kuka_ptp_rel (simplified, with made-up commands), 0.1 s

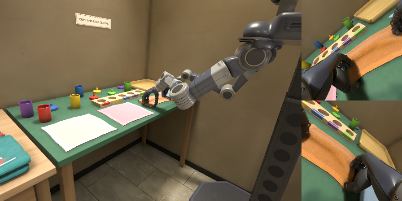R joints -1 34 -17 69 -1 -61 20, 641 -100 19, 8 4 -100, 100 0 8, 51, tips 15 14 125, 21 80 125, 4 80 125, -13 80 122, -27 82 109. L joints 25 52 -73 70 22 -59 47, 635 101 20, 6 -4 -100, -100 0 -6, 55, tips 15 -12 124, 21 -81 125, 4 -81 125, -13 -82 122, -27 -85 109. Torso joints 575. Base. Camera -43 961 417, 59 -74 -33, -77 -64 7

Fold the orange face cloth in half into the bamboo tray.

R: PTP_REL {A1 -0.08, A2 0.42, A3 0.10, A4 -0.43, A5 0.39, A6 -0.76, A7 -0.14}
R: GRIP(54.8)
L: PTP_REL {A1 0.14, A2 -0.26, A3 -0.11, A4 0.08, A5 -0.23, A6 0.12, A7 0.06}
